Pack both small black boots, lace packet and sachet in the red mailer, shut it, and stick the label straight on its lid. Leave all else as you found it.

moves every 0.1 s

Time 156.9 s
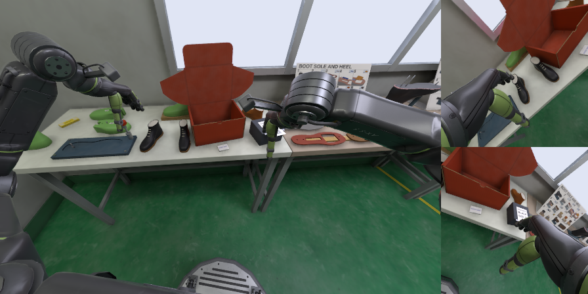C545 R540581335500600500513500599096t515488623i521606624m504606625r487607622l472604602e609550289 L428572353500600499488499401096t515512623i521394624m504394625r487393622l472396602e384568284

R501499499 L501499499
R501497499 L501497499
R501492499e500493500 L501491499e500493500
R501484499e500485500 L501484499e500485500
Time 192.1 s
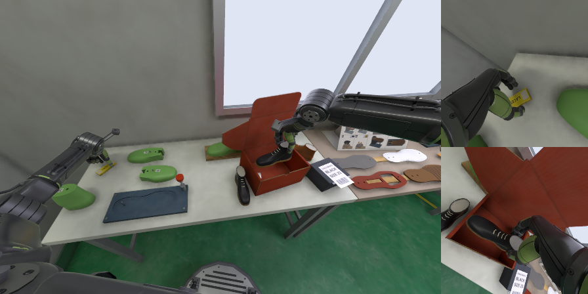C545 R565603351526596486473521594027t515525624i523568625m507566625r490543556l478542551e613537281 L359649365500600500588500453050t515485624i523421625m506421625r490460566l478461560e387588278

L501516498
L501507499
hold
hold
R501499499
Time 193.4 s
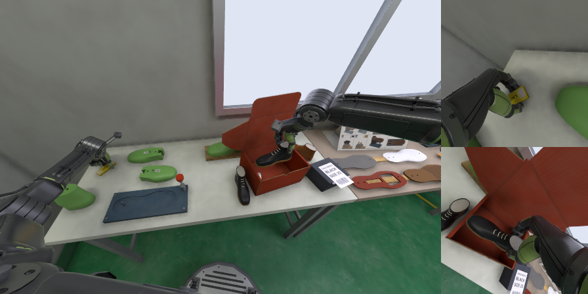C545 R565603351526596486473521594027t515525624i523568625m507566625r490543556l478542551e613537281 L358652365500600500588500453033t515477624i524430625m506430625r490460566l478461560e388590278

Lt500496500i500505500m500504500
Lt500499500i500501500m501500500
L501497498t500493498i500502499m500502499r500500499l501500499
L501489499t500488497i499505498m500504498r500500497l501500497
L501477500t501485496i499507498m500506498
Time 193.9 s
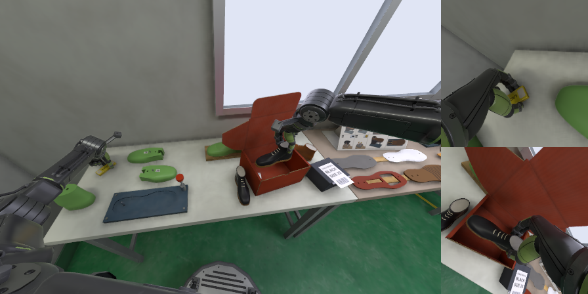C545 R565603351526596486473521594027t515525624i523568625m507566625r490543556l478542551e613537281 L359651365500600500588500453030t515476624i524431625m506430625r490460565l479461559e388589278

L504464500m500507498r500500497l501500497
L510459500500501500500t501487497r500500497l501500497
L526465502500505500500r500500497
L542477504500508500500r500500497l500500498
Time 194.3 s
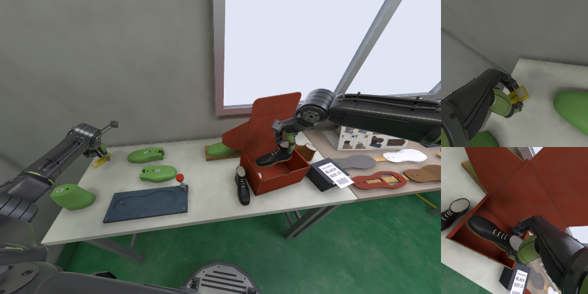C545 R565603351526596486473521594027t515525624i523568625m507566625r490543556l478542551e613537281 L362638366500600500588500452030t515475624i524431625m507431625r490460561l480461555e385584277

L551485506500509500500e504500506
L553488507500509500500r500499497l500500498e507503509
L553488507500509500500e509504512
L553489507500509500500
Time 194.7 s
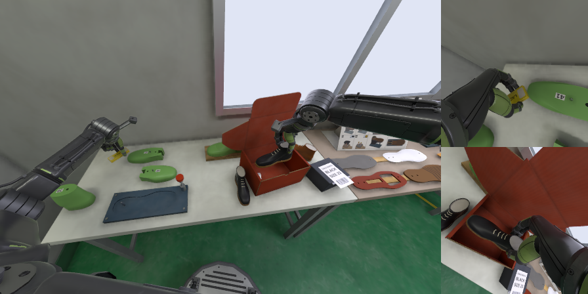C545 R565603351526596486473521594027t515525624i523568625m507566625r490543556l478542551e613537281 L386632370500600500579500439030t515475624i524431625m507431625r491460558l479461553e387585279

L553488507500510500500r499499499l500499499
L553489506500510500500
Rt501524492i499486496m499487495 L553489506500509499500
L553488507500509499500r500499499l500499499
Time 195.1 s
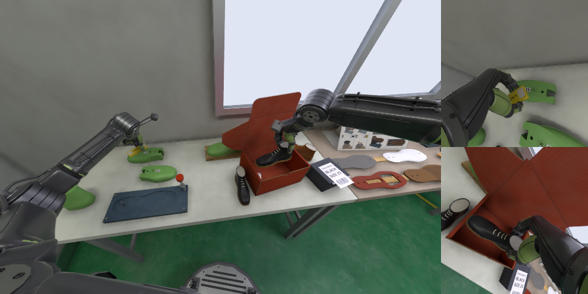C545 R565603351526596486473521594027t515525624i524568625m507566625r490543556l478542551e613537281 L406628373500600500571500430030t515475624i524431625m507431625r490459557l479460552e393589286

L553489507500510500500
L553489507500510500500
L554488506500509500500t502487497r500499499l500499499e525501522
L553488506500509500500
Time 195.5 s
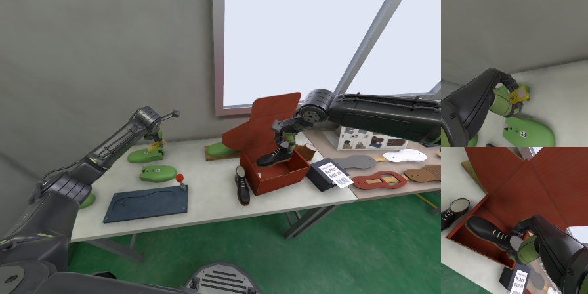C545 R565603350526596486473521594027t514525624i524568625m507566625r490543556l478542551e613537281 L432623377500600500559500419030t515475624i524431625m507431625r490458556l478459551e403590295

L553489506500510500500
L550490506500509500500
L541491505501507500500
L528493503500505500500
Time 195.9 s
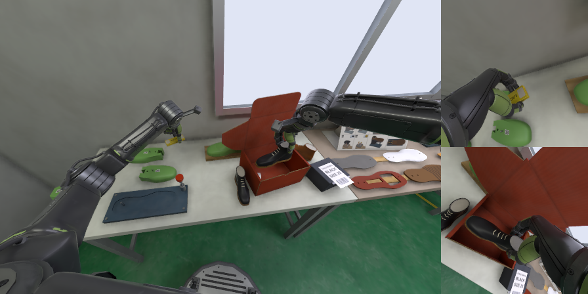C545 R565603350526596486473521594027t514525624i524568625m507566625r490543556l478542551e613537281 L451619380500600500549500413030t516475624i524431625m507431625r490457556l478458551e415590303

L514496501500503499500
hold
hold
hold
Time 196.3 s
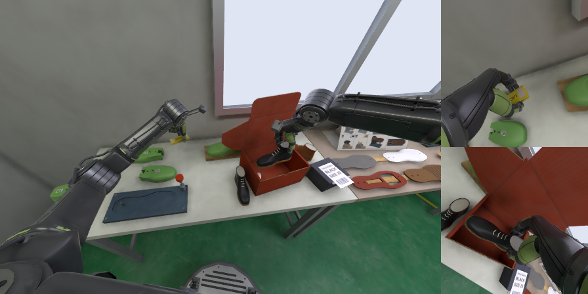C545 R565603350525596486472521594027t514525624i524568625m507566625r490543556l478542551e613537281 L457618381500600500546500411030t516475624i524431625m507431625r490457556l478458551e417590305

Rt503524493m499486495
hold
L499500498
hold
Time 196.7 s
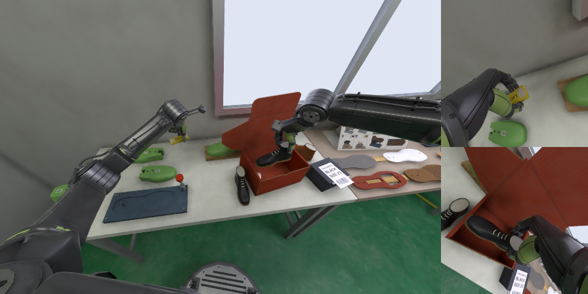C545 R565603350525596486473521594027t515525624i524568625m507566625r490543556l478542551e613537281 L456618381500600500546500411030t516475624i524431625m507431625r490457556l478458551e417590304

hold
hold
B500498501
B499493504
B497485508
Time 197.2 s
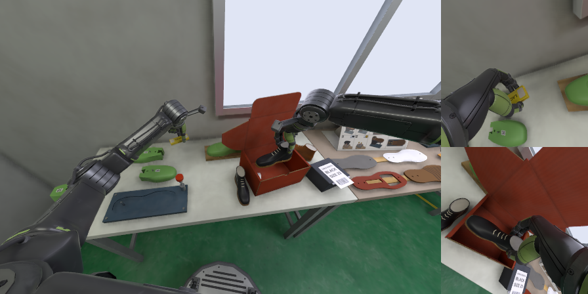C545 R565603350526596486473521594027t515525624i524568625m507566625r490543556l478542551e614537281 L457619381501600500546500411030t516475624i524431625m507431625r490457556l478458551e418591304

B496477513
B495469517
L503497498500500501500 B494462520
Lt500487497m499507498 B493456523
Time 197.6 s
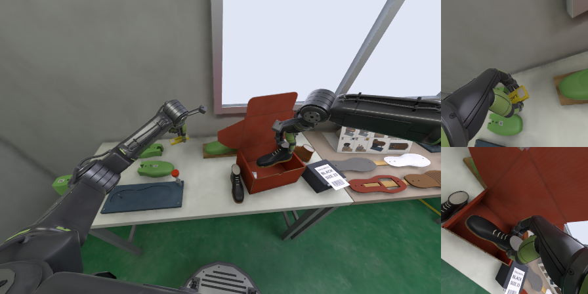C545 R566603350526596486473521594027t515525624i524568625m507566625r490543556l478542551e616537281 L457618381500600500546500411030t516475624i524431625m507431625r490457556l478458551e420590303

B493451527
B492446530
B491442532
B491439533
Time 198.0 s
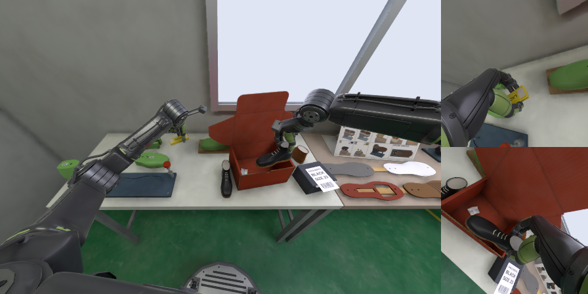C545 R565603350526596486473521594027t515525624i524568625m507566625r490543556l478542551e616537281 L456618381500600500546500411030t516475624i524431625m506431625r490457556l478458551e420590302

B491437534
B491435535
Rt503525492 B490434536
B491435535
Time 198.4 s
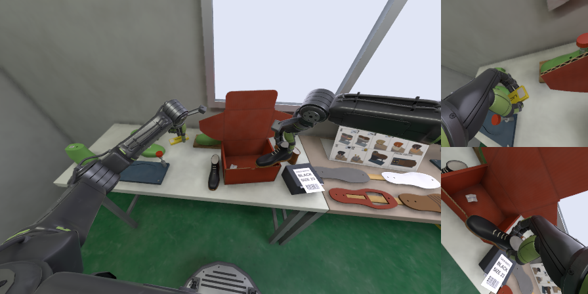C545 R565603351526596486473521594027t515525624i524568625m507566625r490543556l478542551e613537281 L456618381500600500546500411030t516475624i524431625m506431625r490457556l478458551e417590305

L500499499 B491437534
B491441532
B491444531
B492448529
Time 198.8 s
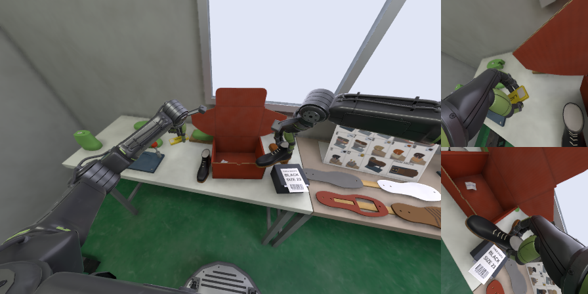C545 R565603351525596486472521594027t515525624i524568625m507566625r490543556l478542551e614537282 L456618381500600500546500411030t516475624i524431625m506431625r490457556l478458551e418590303

B493454526
B494460522
B495466518
B496473514
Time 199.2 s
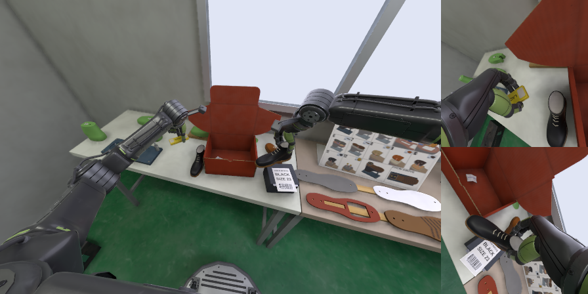C545 R565603351525596486472521594027t515525624i524568625m507566625r490543556l478542551e612537281 L456618381500600500546500411030t516475624i524431625m506431625r490457556l478458551e416590305

B497481510
B498489506
hold
hold
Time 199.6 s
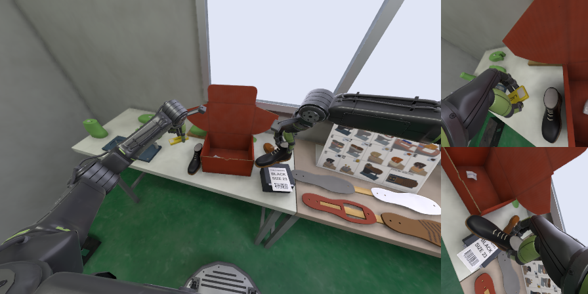C545 R564603351525596486472521594027t515525624i524568625m507566625r490543556l478542551e612537281 L455618381500600500546500411030t516475624i524431625m506431625r490457556l478458551e416590305

hold
hold
hold
L511496497500503500500
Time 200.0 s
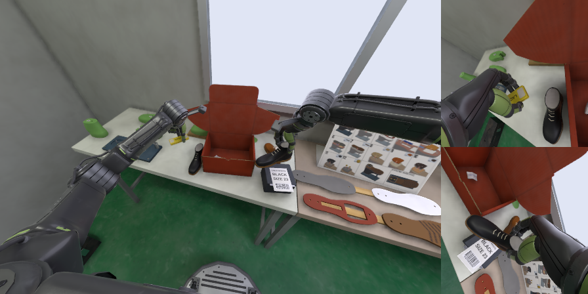C545 R565603350526596486472521594027t515525624i524568625m507566625r490543556l478542551e613537281 L456619381500600500546500411030t516475624i524431625m506431625r490457556l478458551e417590304

L521494497500506500500
L533491496500510500500
L542489494500513500500
L547488493501515500500
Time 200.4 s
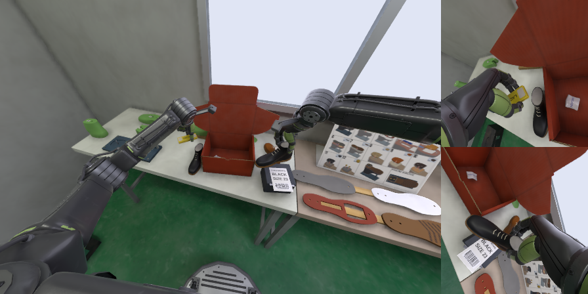C545 R565603350526596486473521594027t515525624i524568625m507566625r490543556l478542551e613537281 L469615380500600500533500406030t516475624i524431625m506431625r490457556l478458551e423590307

L548489492501516500500
L547492491500516500500
L545496492500517500500e521495508
L542503496500517500500t499487497m500507497
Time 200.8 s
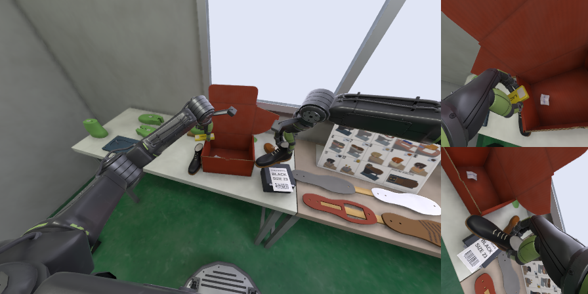C545 R565603350525596486472521594027t515525624i524568625m507566625r490543556l478542551e613537281 L490613377500600500509500400030t516475624i524431625m506431625r490457556l478458551e432589311

L538507500500516499500
L530509502500513499500
L520508503501509500500
L510504501501505500500
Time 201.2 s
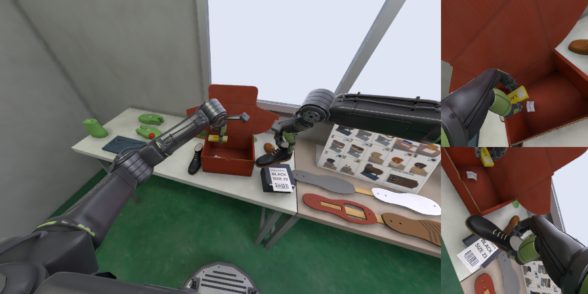C545 R565603350525596486472521594027t515525624i524568625m507566625r490543556l478542551e612537281 L503616378500600500489500401030t514475624i523431625m506431624r490457556l478458551e439589312

hold
Rt504525492i498486495 L499499499500500499500
hold
L498501499
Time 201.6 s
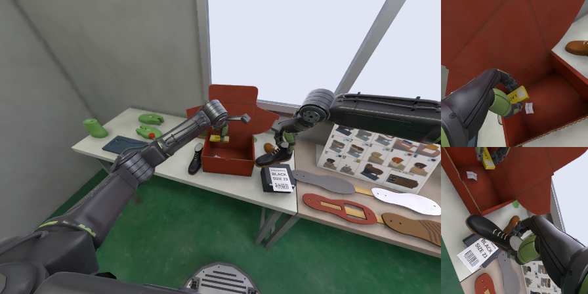C545 R565603350525596486472521594027t516525624i524568625m507566625r490543556l478542551e613537281 L504617378500600500488500401030t514475624i523431625m506431624r490457556l478458551e440589312

L497508500500498500500t502487497i500506499
L496518500500497500500
L498530500
Rt501525493m499488495 L499539500500499500500
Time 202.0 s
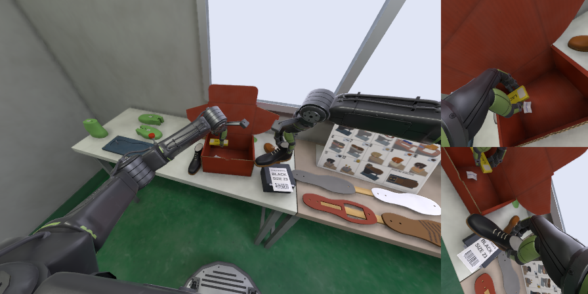C545 R565603350525596486472521594027t517525624i524568625m507565625r490543556l478542551e613537281 L504625379500600500490500400030t515475624i524431625m506431624r490457556l478458551e440593311

L499541499
L499538499
L499532499e502510494
L499527499e502507496
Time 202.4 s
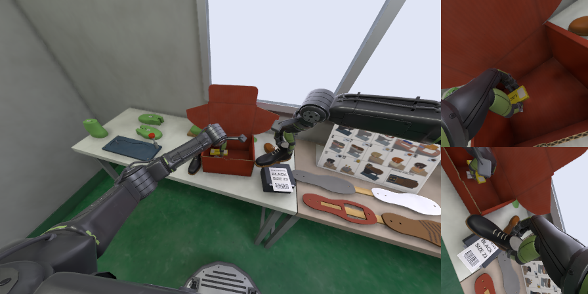C545 R565603350525596486472521594027t515524624i524567625m506566625r490543556l478542551e613537281 L503640379500600500491500400030t515475624i524431625m506431624r490457556l478458551e440599307

L499520499
L499515499
L499507499
hold
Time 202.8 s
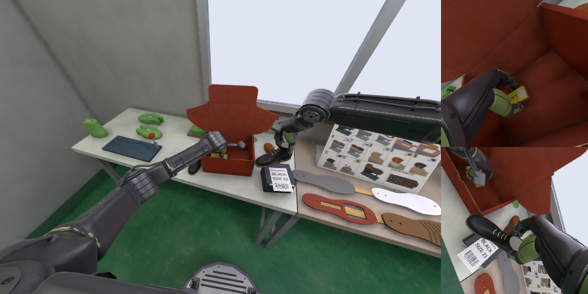C545 R565603350525596486472521594027t515524624i524567625m506566625r490543556l478542551e613537281 L503649379500600500491500400030t515475624i524431625m506431624r490457556l478458551e441601306

L500499499
hold
Lt501490498i499505499m500505498
Lt500497500i500502500m500502500
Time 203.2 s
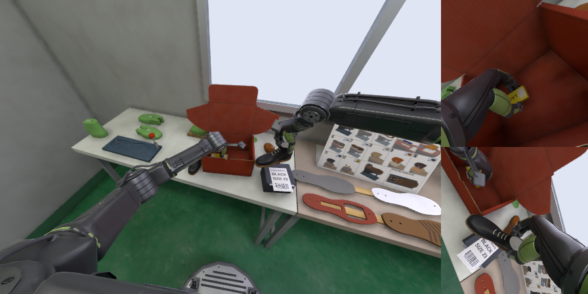C545 R565603350525596486472521594027t515524624i524567625m506566625r490543556l478542551e613537281 L503649379500600500491500400030t516476624i524431625m506431624r490457556l478458551e441602306

Lt500501500i500499500m500499500
Lt500503500i500497500m500497500
Lt500504500i500495500m500495500
Lt500507500i500493500m500493500r500500503l500502504
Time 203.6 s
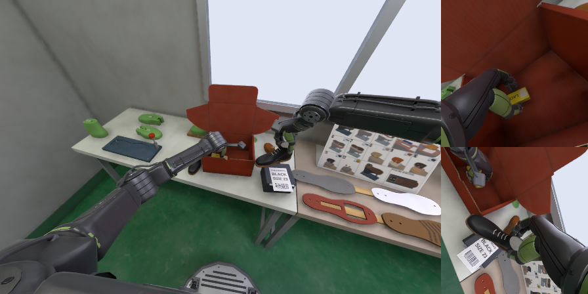C545 R565603350525596486472521594027t515524624i524567625m506566625r490543556l478542551e613537281 L504649379500600500491500400038t515480624i524427625m506427625r490457556l478458551e441601306

Lt500505500i500495500r500501503l500501503
Lm500497501r500502507l501502506
L499497499r500501504l500500503
L499488499l500500503
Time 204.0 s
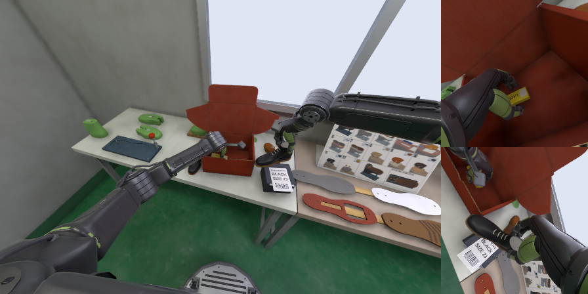C545 R565603350525596486472521594027t515524624i524567625m506566625r490543556l478542551e613537281 L503648378500600500491500400046t515484624i524423625m506422625r490459562l478460556e441601306

L499477499r500500502l500500502
L499465499
R498498500 L499457499r500500502
R490499503500501500500 L498450499r500500502l501500501
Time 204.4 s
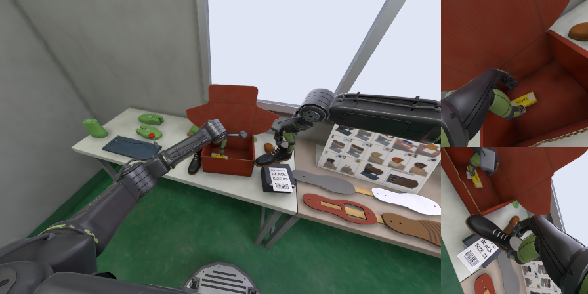C545 R565603351525596486473521594027t515524624i524567625m506566625r490543556l478542551e612537281 L503635379500600500491500400046t515484624i524423625m506423626r490459564l478460558e440597308

R481499507500503500500 L494448499500501499500e494478511
R470500513500505500500 L477458502498503494500e477483505
R460500517500506500500 L458472505497505489500r500501501l500501501
R453500520501506500500 L445482506496506486500
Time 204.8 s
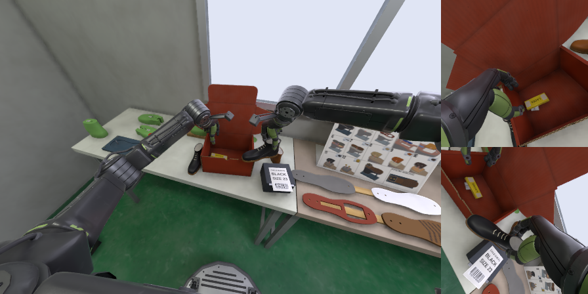C545 R550604357524596484480521596027t515524624i524567625m506566625r490543556l478542551e602536290 L492617380511599497486499401046t515484624i524423625m506423626r490460566l479461559e430591310

R453499520501507500500e455501527 L444489505495507484500
R455500519501507500500e453502524 L452502505494508484500
R459500518501507500500e453505521 L463515506494508484500
R468501514500505500500e461506515 L479523507496506487500
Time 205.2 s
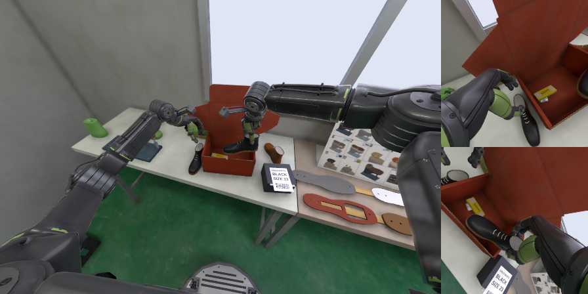C545 R532604365523596482490521597027t515524624i524567625m506566625r490543556l478542551e583537300 L474620382533594487474495403046t515484624i524423625m506423626r490460566l478461560e416593302

R479500510500503500500 L491523506497504491500
R491499504 L499514502
R498498499501501501500
hold
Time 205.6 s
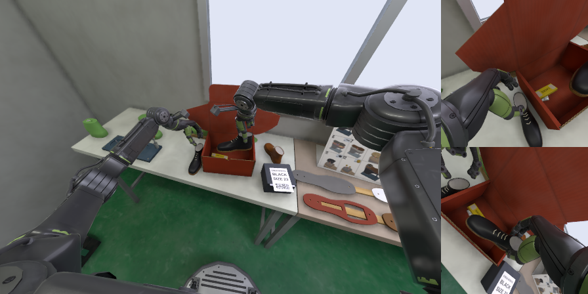C545 R527605367522596481492521598027t515524624i524567625m506566625r490543556l478542551e576538302 L473625383538591484471495404046t515484624i524423625m506423626r490460566l478461560e416595301

R501498498t501526492
R500500499 L500499499
R500507500
R500516499500501500500
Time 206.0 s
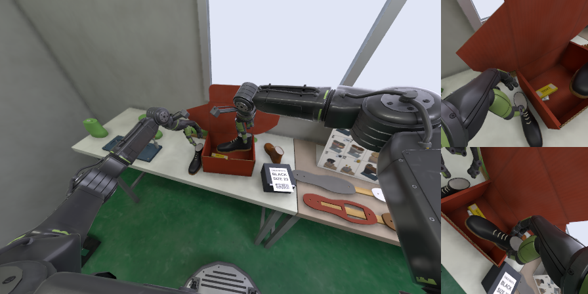C545 R527607368522596482492521598027t514524624i524567625m506566625r490543556l478542551e576539302 L473625384538591484472495404046t515484624i524423625m506423626r490460566l478461560e416595301

R500526499
R501533499
R501536499
R501536498e494519504
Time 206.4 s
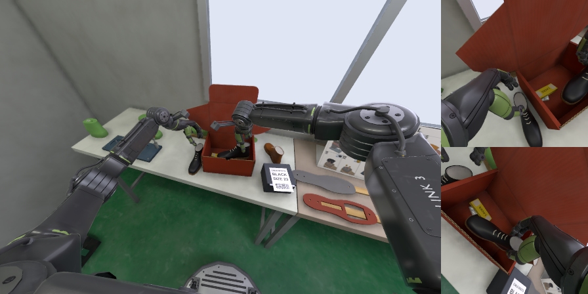C545 R527622368522596481493521598027t514524624i524567625m506566625r490543556l478542551e574547304 L473625384537591484472495404046t515484624i524423625m506423626r490460566l478461560e416595301

R501534498
R500529499
R500525499
R501520499
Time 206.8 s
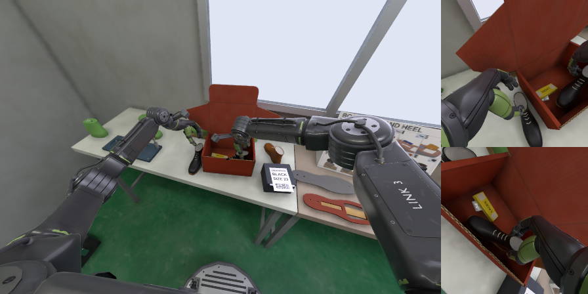C545 R527635368522596481493521598027t514524624i524567625m506566625r490543556l478542551e572554305 L473625384537591484472495404046t515484624i524423625m506423626r490460566l478461560e416595301

R501516498
R501511498t503526492
R501505498
hold
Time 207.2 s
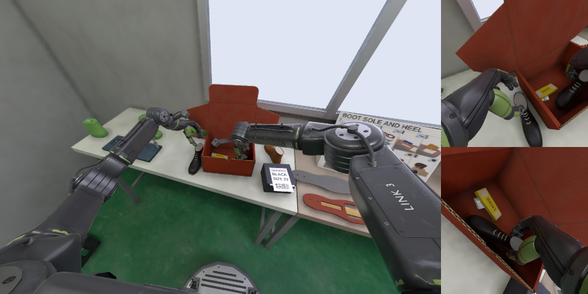C545 R527639367522596481493521598027t514524624i524567625m506566625r490543556l478542551e572558305 L473625384537591484472495404046t515484624i524423625m506423626r490460566l478461560e416595301

hold
R501501499
R501503499
R500503499
hold
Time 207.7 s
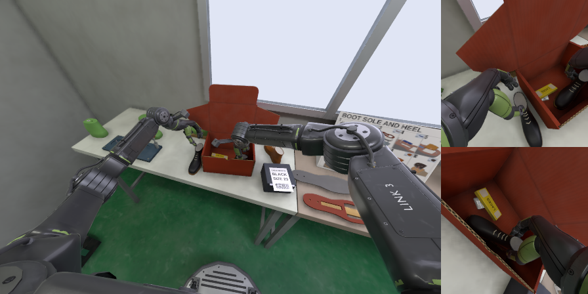C545 R527640368522596482493520598027t514524624i524566624m506565625r490543556l478542551e572559305 L473625384537591484472495404046t515484624i524423625m506423626r490460566l478461560e416595301

hold
hold
R501499499500500500500
hold
hold
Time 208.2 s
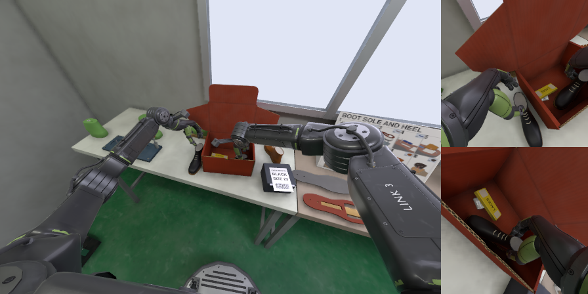C545 R527640368522596482493520598027t514524624i524566624m506565625r490543556l478542551e572558305 L473625384537591484472495404046t515484624i524423625m506423626r490460566l478461560e416595301

Rt504527492i498488497
R501498498
hold
R501499499
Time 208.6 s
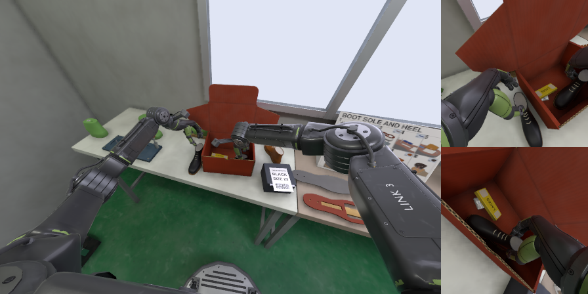C545 R527640368522596482493520598027t515524624i524567625m506566625r490543556l478542551e572558305 L473625384537591484472495404046t515484624i524423625m506423626r490460566l478461560e416595301

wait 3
Rt502516496i499492498m500492497
Rt500503500i500499500m500499500
Rt500498500i500502500m500502500
Rt500497500i500504500m500504500
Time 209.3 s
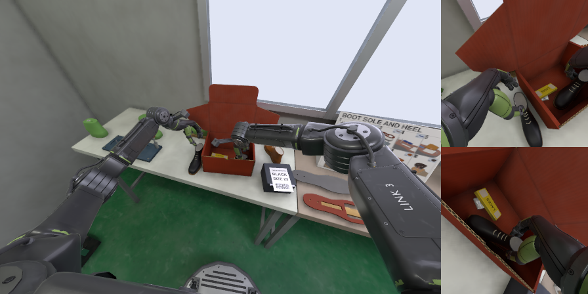C545 R527640368522596482493520598031t515522625i524568625m506567625r490543556l478542551e572558305 L473625384537591484472495404046t515484624i524423625m506423626r490460566l478461560e416595301

Rt500494499i500508500m500509499r500499501l500499501
Rt500490499i500513500m500513500r500499502
Rt500493499i500508500m500509500r500498506l501498505
Rt500497500r500499504l501499504
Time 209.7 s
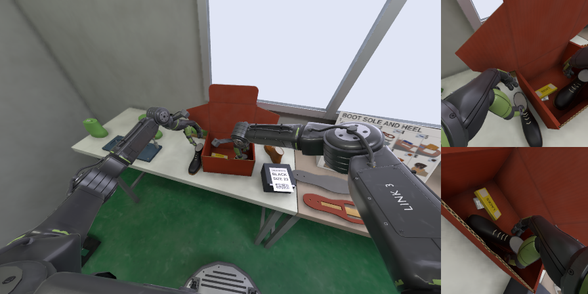C545 R527640368522596482493520598052t514513624i524580625m506579625r490541560l478540554e572558305 L473625384537591484472495404046t515484624i524423625m506423626r490460566l478461560e416595301

Rr500497504l501499506
Rr500498503
R500496499t501501500r500499503l500499503
R500489498
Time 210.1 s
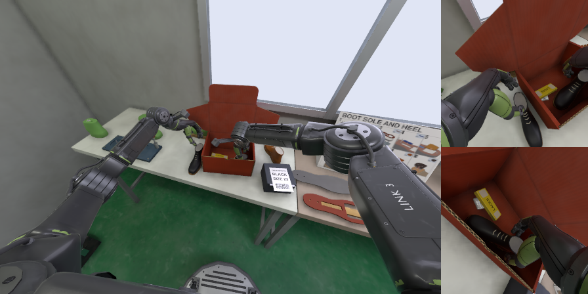C545 R527639368522596482493520598052t515513624i524580625m506580625r490539564l479539559e572558305 L473625384537591484472495404046t515484624i524423625m506423626r490460566l478461560e416595301

R501478497r500500502l500500501
R502466498r500501502
R504457500
R511453502e509475496
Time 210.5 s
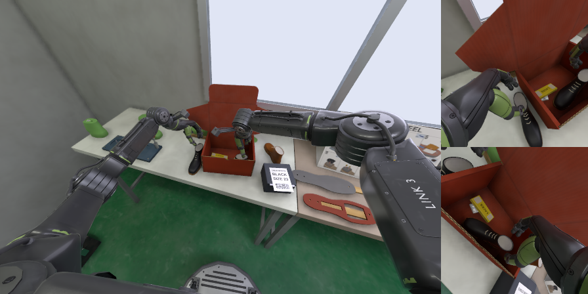C545 R528626368522596482493520598051t515514624i524580625m506580625r490540566l478539559e575551304 L473625384537591484472495404046t515484624i524423625m506423626r490460566l478461560e416595301

R521456505500501502500e515477494
R534465509500502504500
R542471510500502506500
R545469507501503509500
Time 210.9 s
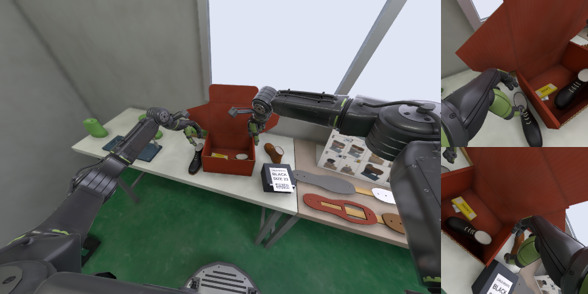C545 R540611372517597482494520598051t515514624i524580625m506580625r490540566l478539559e585544300 L473625384537591484472495404046t515484624i524423625m506423626r490460566l478461560e416595301

R543464503502504512500
R540461499503506514500e537492479
R537461497503506516500e534492478
R535464497503506517500
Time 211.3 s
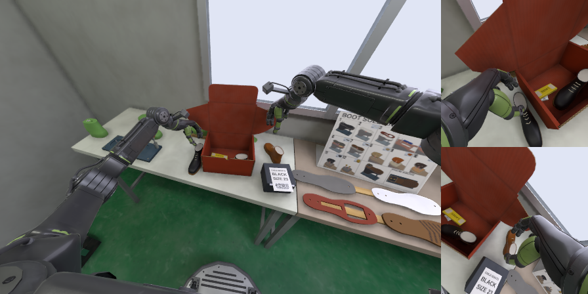C545 R558593373492599486499514599051t515514624i524580625m506580625r490540566l478539559e602540291 L473625384537591484472495404046t515484624i524423625m506423626r490460566l478461560e415595301

R531468499503506517500
R527476501503506516500
R523483504504506516500
R519489507505507516500
